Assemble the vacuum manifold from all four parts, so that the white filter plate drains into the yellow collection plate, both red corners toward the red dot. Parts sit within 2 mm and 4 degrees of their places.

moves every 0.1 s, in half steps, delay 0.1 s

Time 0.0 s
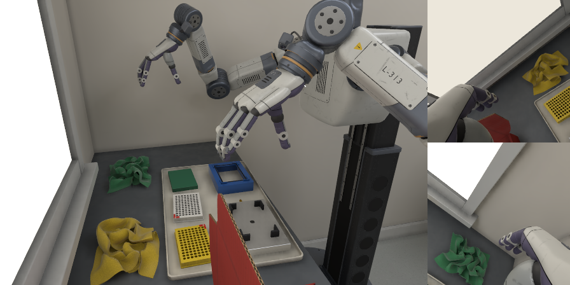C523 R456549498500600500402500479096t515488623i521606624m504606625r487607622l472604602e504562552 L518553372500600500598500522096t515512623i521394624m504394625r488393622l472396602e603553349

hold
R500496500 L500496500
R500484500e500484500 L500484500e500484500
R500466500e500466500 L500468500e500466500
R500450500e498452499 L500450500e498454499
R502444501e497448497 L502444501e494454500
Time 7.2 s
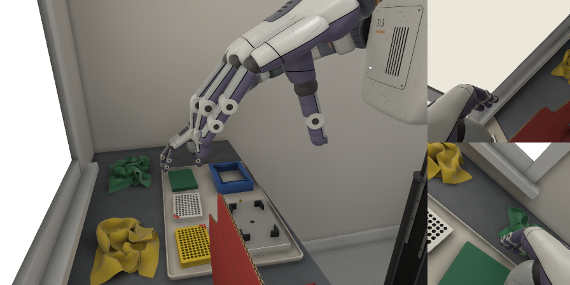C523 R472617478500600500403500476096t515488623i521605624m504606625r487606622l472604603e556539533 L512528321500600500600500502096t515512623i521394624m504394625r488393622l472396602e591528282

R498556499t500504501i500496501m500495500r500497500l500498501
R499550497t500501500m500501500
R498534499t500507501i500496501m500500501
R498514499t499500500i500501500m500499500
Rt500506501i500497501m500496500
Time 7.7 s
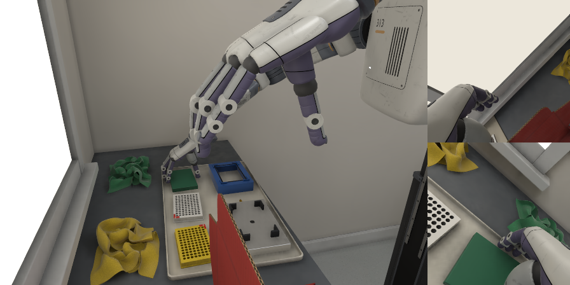C523 R472628478500600500403500476091t515495625i521599626m504604626r488601622l472600605e556545529 L512528321500600500600500502096t515512623i521394624m504394625r488393622l472396602e591528282

Rt500512502i500494501m500495500
Rt500502499i500497499r500495500l500499500
Rt500495499i500503499m500496500l500494503
Rm500496500r500495500
Ri500503500m500496500r500501500
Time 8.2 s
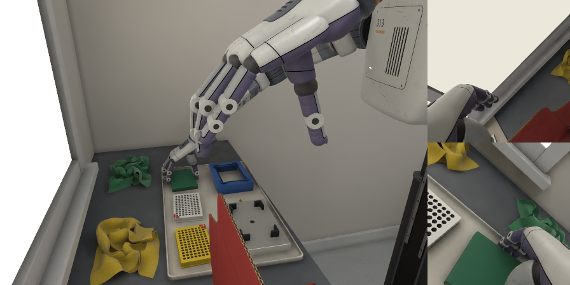C523 R472628478500600500403500476085t515498625i521598626m504598626r488597622l472598605e556545529 L512528321500600500600500502096t515512623i521394624m504394625r488393622l472396602e591528282

Rm500496500r500501500l501498501
Rt500505501i500497501m500500499r500499500
Rt501516502i500491502m500498500r500498500
Rt501526502i500486502m500495500r500497500
Rt501525501i499488501m500492500r500496500
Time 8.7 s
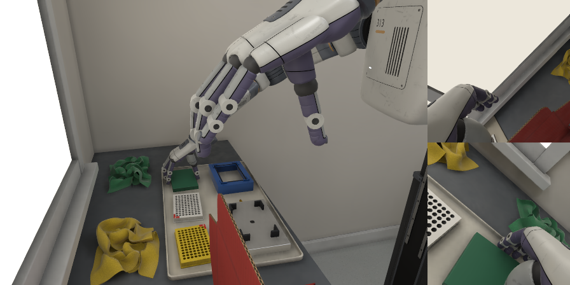C523 R472628478500600500403500476084t515498625i521597626m504596625r488596622l473594608e556545529 L512528321500600500600500502096t515512623i521394624m504394625r488393622l472396602e591528282

R500496500m500490500r500495500
R500490500t500523500i500489501
R500476500t499523500r500495501
R500464500
R500458500
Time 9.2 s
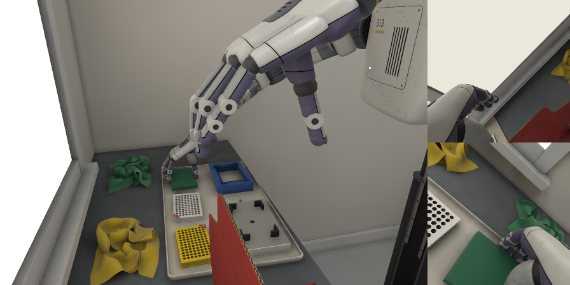C523 R472627478500600500403500476080t516500625i521595626m504595625r487595621l473594608e556544530 L512528321500600500600500502096t515512623i521394624m504394625r488393622l472396602e591528282

R500464500
R500478500
R500492500
hold
Rt497523500r501496500
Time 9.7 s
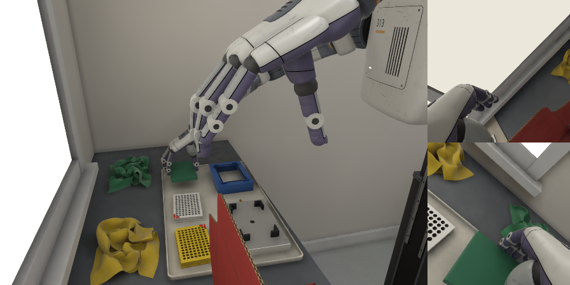C523 R472620478500600500403500476080t516500625i521595626m504595625r487594622l473594608e556541532 L512528321500600500600500502096t515512623i521394624m504394625r488393622l472396602e591528282

hold
R502494496
R506486491
R521478476
R538476455e504494506
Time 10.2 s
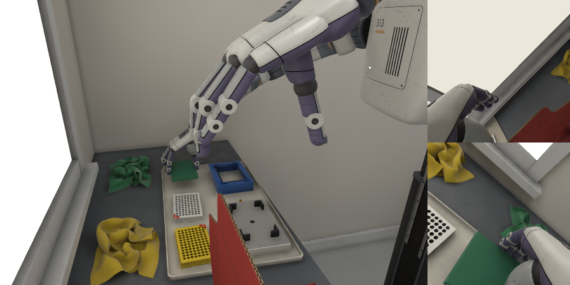C523 R473618477500600500403500476080t514499625i521595626m504595625r488595622l473594608e556541532 L512528321500600500600500502096t515512623i521394624m504394625r488393622l472396602e591528282

R558480431
R571488416502502501500t500524501
R577496406
R578500404
R578500404500502500500
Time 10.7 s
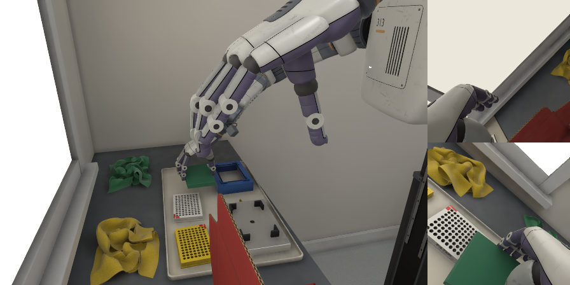C523 R488615458499600501403500477080t514499625i521595626m504595625r488595622l473594608e557544531 L512528321500600500600500502096t515512623i521394624m504394625r488393622l472396602e591528282

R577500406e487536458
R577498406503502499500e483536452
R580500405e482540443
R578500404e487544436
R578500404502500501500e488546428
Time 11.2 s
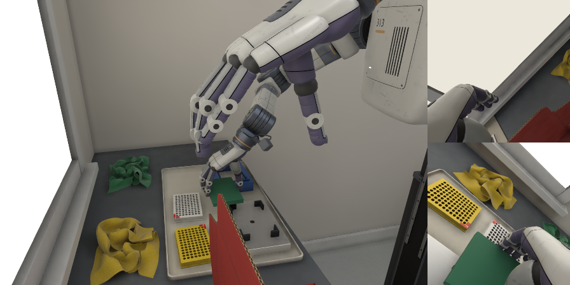C523 R508615434500600502402500478080t514499625i521595626m504595625r488595622l473594608e555554520 L512528321500600500600500502096t515512623i521394624m504394625r488393622l472396602e591528282

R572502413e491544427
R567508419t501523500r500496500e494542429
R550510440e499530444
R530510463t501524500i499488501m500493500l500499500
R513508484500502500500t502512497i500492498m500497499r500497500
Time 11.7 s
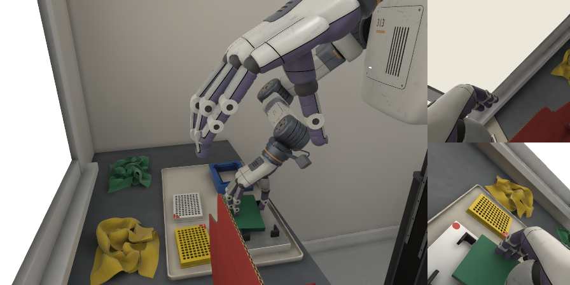C523 R524616415499600503402500478052t515519626i521586627m504587625r488591622l473594608e553564504 L512528321500600500600500502096t515512623i521394624m504394625r488393622l472396602e591528282

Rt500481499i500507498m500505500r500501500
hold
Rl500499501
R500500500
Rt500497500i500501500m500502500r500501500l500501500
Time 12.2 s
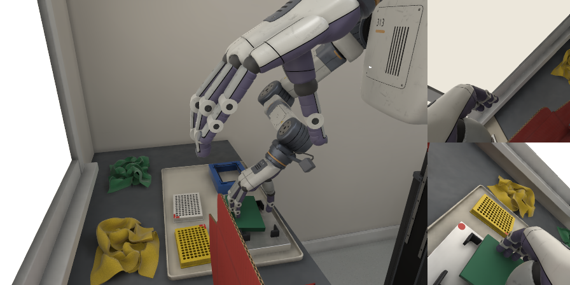C523 R525617414499600503402500479073t515503625i521591625m504591625r488592622l473593608e553566501 L512528321500600500600500502096t515512623i521394624m504394625r488393622l472396602e591528282

R497496501502502501500t500488499i500511500m500514500r500510500l500509496
R492488503504504502500m500516499l500508496
R484482507507508503500r500509500l499507496
R474480511512514503500m500502500
R474484511512514503500m500498501
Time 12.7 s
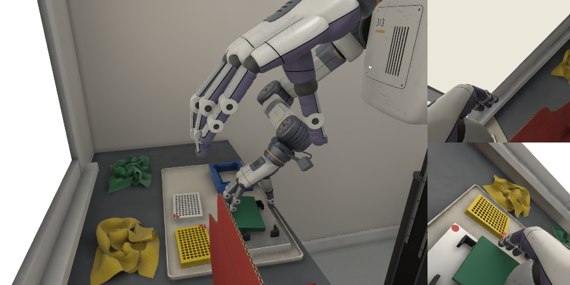C523 R523615415498600506401499483096t515491624i521603625m504606625r488603622l472601604e552565500 L512528321500600500600500502096t515512623i521394624m504394625r488393622l472396602e591528282

R480490507510510502500m500497501l500501500
R490498504506506502500m500498500
hold
hold
R500500500
R500500500502500496500
